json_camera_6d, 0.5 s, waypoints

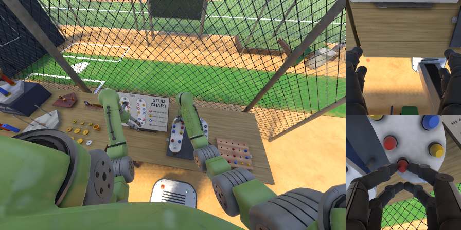R 83 35 843, 8 47 88, -83 -46 32, 13, tips 18 -16 146, 18 14 147, -18 7 146, -18 -6 146. L -281 67 715, 0 57 82, 98 15 -10, 126, tips 18 74 147, 18 -74 147, -18 -74 147, -18 74 147. Base. Camera 914, 0 -56 -83
{"right": {"position": [0.083, 0.035, 0.843], "rotation": [-0.558, 0.752, -0.350, -0.826, -0.465, 0.319], "gripper": 0.013, "thumb": [0.018, -0.016, 0.146], "index": [0.018, 0.014, 0.147], "middle": [-0.018, 0.007, 0.146], "ring": [-0.018, -0.006, 0.146]}, "left": {"position": [-0.281, 0.067, 0.715], "rotation": [0.177, -0.812, 0.557, 0.984, 0.147, -0.099], "gripper": 0.126, "thumb": [0.018, 0.074, 0.147], "index": [0.018, -0.074, 0.147], "middle": [-0.018, -0.074, 0.147], "ring": [-0.018, 0.074, 0.147]}, "base": [0.000, 0.000, 0.000]}

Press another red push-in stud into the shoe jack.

{"right": {"position": [0.085, 0.041, 0.850], "rotation": [-0.559, 0.752, -0.349, -0.826, -0.465, 0.319], "gripper": 0.000, "thumb": [0.018, 0.021, 0.121], "index": [0.018, -0.035, 0.104], "middle": [-0.018, -0.040, 0.102], "ring": [-0.018, 0.041, 0.101]}, "left": {"position": [-0.281, 0.068, 0.714], "rotation": [0.177, -0.812, 0.556, 0.984, 0.147, -0.098], "gripper": 0.126, "thumb": [0.018, 0.074, 0.147], "index": [0.018, -0.074, 0.147], "middle": [-0.018, -0.074, 0.147], "ring": [-0.018, 0.074, 0.147]}, "base": [0.000, 0.000, 0.000]}
